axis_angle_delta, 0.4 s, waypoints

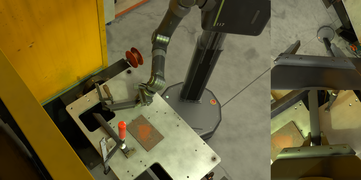R 379 -422 55, 16 -47 -87, -95 -31 0, 30. L 311 319 563, 0 0 -100, 0 -100 0, 110. Camera 1143 -388 1421, -53 -3 -85, -11 99 4

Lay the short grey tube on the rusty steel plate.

right position: 5.4 7.6 2.0; rotation: 0.01 0.01 -1.00 12.3; gripper: 0.0
left position: 0.0 0.1 0.0; rotation: -0.66 -0.75 0.06 0.1
